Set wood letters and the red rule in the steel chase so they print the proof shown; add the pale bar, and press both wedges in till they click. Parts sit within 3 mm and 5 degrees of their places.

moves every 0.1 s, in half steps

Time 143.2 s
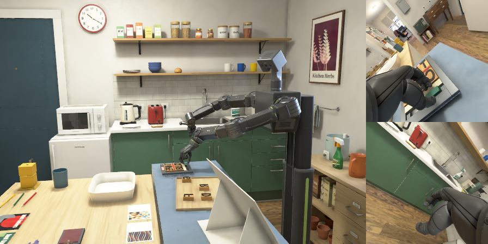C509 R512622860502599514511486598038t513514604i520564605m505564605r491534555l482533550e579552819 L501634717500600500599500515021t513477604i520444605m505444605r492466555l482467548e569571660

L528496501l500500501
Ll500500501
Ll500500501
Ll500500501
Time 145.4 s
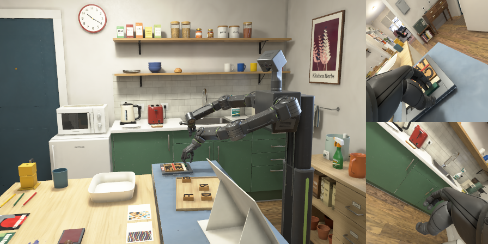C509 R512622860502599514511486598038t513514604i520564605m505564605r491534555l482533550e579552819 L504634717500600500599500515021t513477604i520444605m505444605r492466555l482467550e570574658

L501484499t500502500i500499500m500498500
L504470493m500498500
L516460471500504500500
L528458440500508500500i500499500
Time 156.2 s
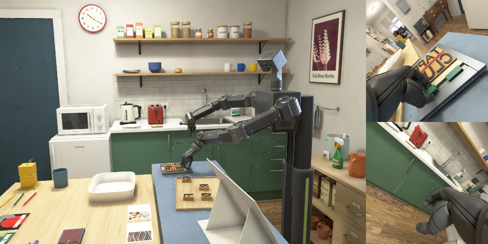C509 R512622860502599514511486598038t513514604i520564605m505564605r491534555l482533550e579552819 L503636699500600500599500513009t512472604i519450605m505450605r492464547l482465543e571574642

Lt500501500i500499500m500499500
Lt500501500i499498500m500498500
Lt500501500i500497500m500497500
Lt500502500i500497500m500497500
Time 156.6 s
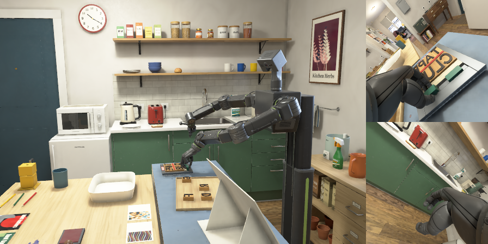C509 R512622860502599514511486598038t513514604i520564605m505564605r491534555l482533550e579552819 L503636699500600500599500513014t512474604i519447605m505447605r492464547l482465543e571574642

Lt500503500i500497500m500497500
Lr500502502l500501501
Lt500502500i500498500m500498500r500501505l500502504
Li501499500l500501503
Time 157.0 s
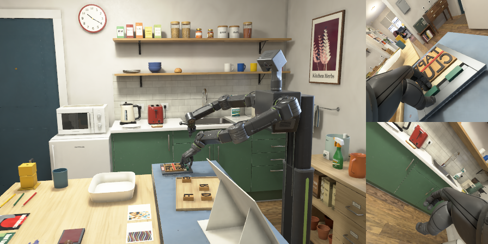C509 R512622860502599514511486598038t513514604i520564605m505564605r491534555l482533550e578552819 L503636699500600500599500513020t512477604i519444605m505444605r492466550l482466545e571574642

L503496497r500500503l501502503
Lr500500502l501501503
L503490497500498500500
L504480496500496500500r500500502
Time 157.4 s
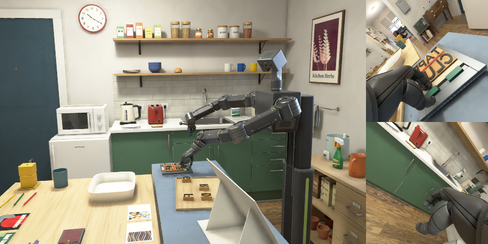C509 R512622860502599514511486598038t513514604i520564605m505564605r491534555l482533550e578552819 L503636699500600500599500513020t512477604i520444605m505444606r492466553l482468548e571573642

L511478497l500500501e493488498
L524484499500496500500r500500502l500500501e497490491
L528492503
Ll500500501
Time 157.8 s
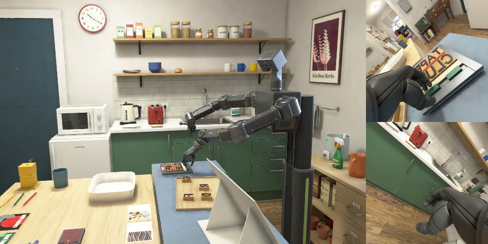C509 R512622860502599514511486598038t513514604i520564605m505564605r491534555l482533550e579552819 L506633699500600500599500515020t512477604i520444605m505444606r492466555l482468549e570572640

hold
hold
L504498499
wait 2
L503508497
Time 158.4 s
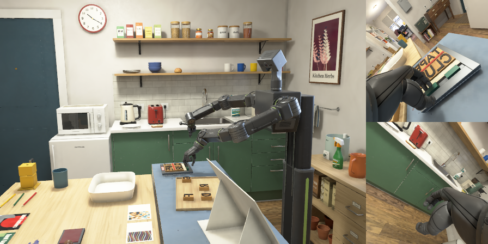C509 R512622860502599514511486598038t513514604i520564605m505564605r491534555l482533550e578552819 L507633700500600500599500515020t512477604i520444605m505444606r492466555l482468550e570572640

L504516499
L504522499
L503522500
L504524499m501500500
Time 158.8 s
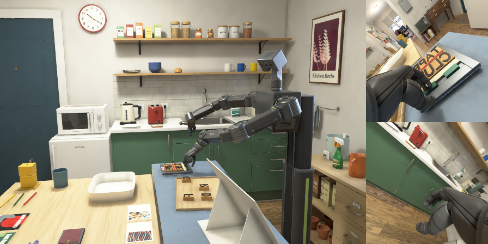C509 R512622860502599514511486598038t513514604i520564605m505564605r491534555l482533550e578552819 L507635700499600500599501515020t512477604i520445605m505445605r492466555l482468550e571573640

L504528499
L504528499
L504524499i500498501m501498501
L504506499
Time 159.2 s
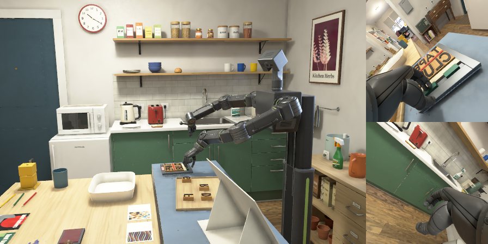C509 R512622860502599514511486598038t513514604i520564605m505564605r491534555l482533550e578552818 L506636700498600500599502515019t512477604i520445604m505446604r492466555l482468550e571574641

L506486497
L504484499i500497502m500497502
L504484499
Li500501500m499500500
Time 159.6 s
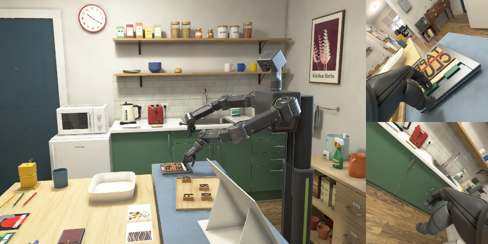C509 R512622860502599514511486598038t513514604i520564605m505564605r491534555l482533550e578552819 L507634700500600500599500515022t512477604i520442606m506443606r492466555l482468550e571573640

hold
Lm500501499
hold
L500492497t501506500i500495500m500495500
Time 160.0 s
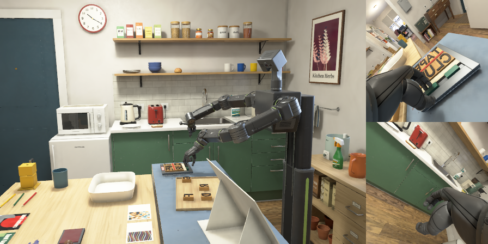C509 R512622860502599514511486598038t513514604i520564605m505564605r491534555l482533550e578552819 L507634700500600500599500515021t512477604i520444606m505443605r492466555l482468550e571573640

L501478499500502500500t501511500i500489499m500489500
L511454492t500516500i500485499m500485500e493474481
L529424484t500518500i500483500m500483500e491448459
L550402468t500518500i500483500m500483500e487412440
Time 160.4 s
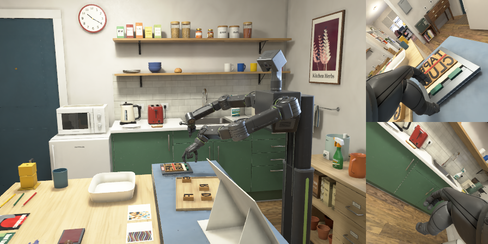C509 R512622860502599514511486598038t513514604i520564605m505564605r491534555l482533550e579552819 L509626699499600500599501514057t512495605i520425606m505425605r492466555l482468550e570569637

L572390456t500518499i500485500m500482500e490378426
L580398451e496362432
L577416451i500494499e504372443
L560442462i500497499e506402463
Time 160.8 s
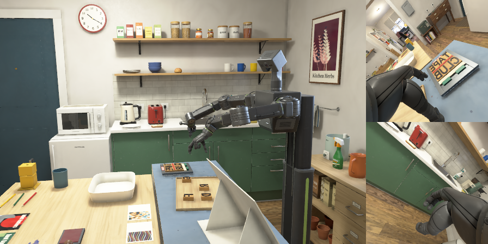C509 R512622860502599514511486598038t513514604i520564605m505564605r491534555l482533550e579552819 L520610691498600500599502514081t512510603i520412605m505411605r492466555l482468550e569550625

L537468478e503444480
L517486489e503474494
L507496496e500490500
hold
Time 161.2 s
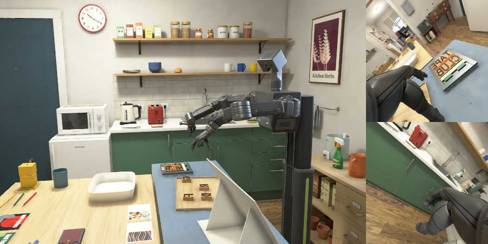C509 R512622860502599514511486598038t513514604i520564605m505564605r491534555l482533550e578552819 L523608690500600500599500514081t512510603i520411604m505410605r492466555l482468550e570542623

hold
hold
hold
hold
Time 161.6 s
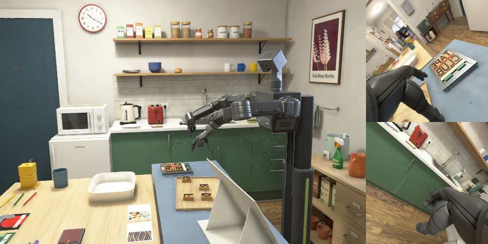C509 R512622860502599514511486598038t513514604i520564605m505564605r491534555l482533550e579552819 L524607689500600500599500514081t512510603i520411604m505410605r492466555l482468550e570542623

hold
hold
hold
hold
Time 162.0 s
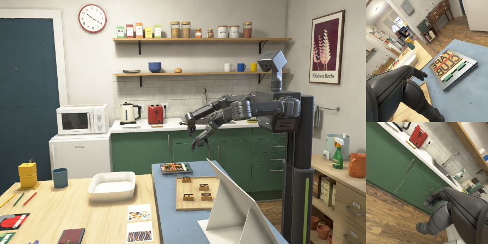C509 R512622860502599514511486598038t513514604i520564605m505564605r491534555l482533550e579552819 L523608690500600500599500514081t512510603i520411604m505410605r492466555l482468550e570542623

done
